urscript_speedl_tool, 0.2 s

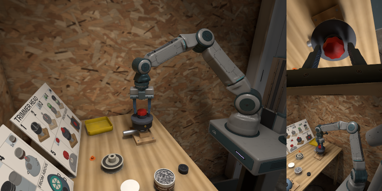R -5 356 757, 2 100 1, 100 -2 0, 57. Base. Camera 1341, 0 34 94, 100 0 0

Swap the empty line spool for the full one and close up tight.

speedl(in_tool([0.000, 0.000, 0.000, 0.00, 0.01, -0.04]), a=5)
rq_move(215)
set_base([0.000, 0.000, 0.00])
